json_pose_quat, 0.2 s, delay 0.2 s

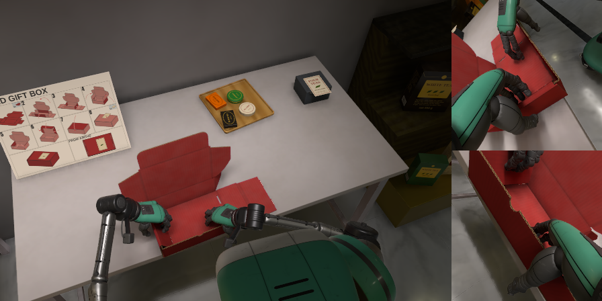R 449 -122 16, 1 1 -100, 96 29 1, 96, tips 15 -7 125, 21 101 125, 4 107 124, -13 101 122, -28 99 105. L 551 60 63, 2 6 -100, 23 97 7, 35, tips 15 -24 125, 21 -74 126, 4 -74 126, -13 -71 122, -27 -71 109. Base. Camera -18 216 1174, 50 -37 -78, -59 -81 1
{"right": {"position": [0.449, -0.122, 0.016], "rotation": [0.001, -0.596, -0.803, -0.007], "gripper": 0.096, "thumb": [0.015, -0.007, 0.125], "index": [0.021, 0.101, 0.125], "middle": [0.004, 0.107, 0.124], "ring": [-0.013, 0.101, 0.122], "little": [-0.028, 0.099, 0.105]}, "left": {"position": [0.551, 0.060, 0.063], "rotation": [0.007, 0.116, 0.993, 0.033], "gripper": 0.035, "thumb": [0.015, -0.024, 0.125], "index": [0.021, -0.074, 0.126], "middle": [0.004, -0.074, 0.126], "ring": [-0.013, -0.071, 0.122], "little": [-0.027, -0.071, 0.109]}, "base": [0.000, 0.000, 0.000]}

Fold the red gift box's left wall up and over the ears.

{"right": {"position": [0.445, -0.122, 0.001], "rotation": [0.025, -0.595, -0.803, 0.017], "gripper": 0.081, "index": [0.021, 0.100, 0.126], "middle": [0.005, 0.090, 0.127], "ring": [-0.012, 0.102, 0.122], "little": [-0.028, 0.101, 0.105]}, "left": {"position": [0.565, 0.074, 0.095], "rotation": [-0.001, 0.115, 0.993, 0.001], "gripper": 0.030, "index": [0.021, -0.069, 0.126], "middle": [0.004, -0.070, 0.126], "ring": [-0.013, -0.070, 0.122], "little": [-0.028, -0.072, 0.109]}, "base": [0.000, 0.000, -0.001]}
